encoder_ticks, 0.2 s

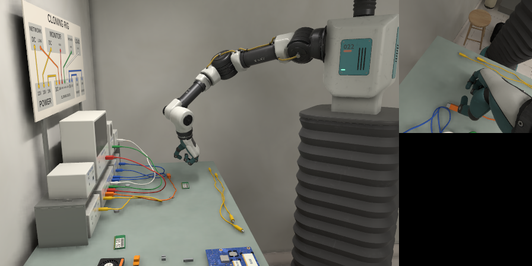R joints -36 80 74 -101 70 42, 161 -621 70, 6 -58 -81, -64 60 -48, 8, tips 18 30 105, 18 64 106, 7 43 74, -10 40 66, -21 39 59. Torso joints 444. Base. Camera 1167 192 470, -79 -57 -21, -58 81 0
1633,2957,2891,896,2840,2526,8,18,30,105,18,64,106,7,43,74,-10,40,66,-21,39,59,444,0,0,2048

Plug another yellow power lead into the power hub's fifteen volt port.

1649,2914,2912,804,2995,2430,12,18,27,106,17,67,108,7,43,74,-10,40,66,-21,39,60,444,0,0,2048
